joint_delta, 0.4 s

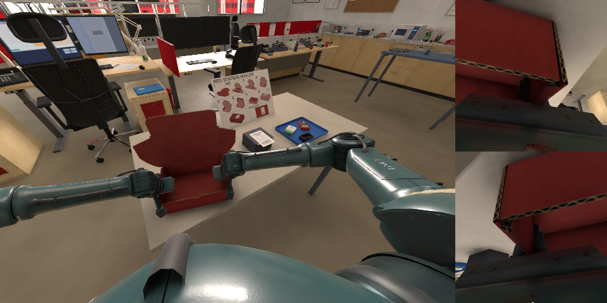R joints 67 36 -95 105 36 -72 83, 498 -125 35, 50 -2 -87, 3 100 0, 11. L joints 78 35 -109 103 41 -60 86, 503 124 25, 48 -4 -88, 4 100 -2, 9. Torso joints 416. Base. Head -16 43. Camera 109 -23 549, 70 -20 -68, -27 -96 0

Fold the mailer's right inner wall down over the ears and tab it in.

R494495497489494502498498 L495505495499486503503491 B500500500 E501500
